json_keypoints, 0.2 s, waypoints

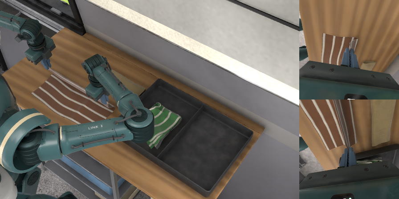R 425 -151 96, 10 0 -99, 99 0 10, 2. L 420 154 95, 11 0 -99, 99 0 11, 2. Base. Camera -246 -869 1290, 50 38 -78, 60 -80 0
{"right": {"points": [412.1, -150.8, 215.4, 413.8, -150.7, 95.0, 435.5, -150.7, 97.2]}, "left": {"points": [406.9, 153.8, 214.6, 431.3, 153.5, 96.6, 409.5, 153.5, 94.1]}, "base": [0.0, 0.0, 0.000]}

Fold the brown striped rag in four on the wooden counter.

{"right": {"points": [399.8, -150.9, 198.7, 398.2, -150.5, 78.3, 418.2, -150.5, 79.7]}, "left": {"points": [395.3, 154.4, 197.9, 414.3, 154.8, 79.0, 394.4, 154.7, 77.5]}, "base": [-0.1, 0.0, 0.000]}
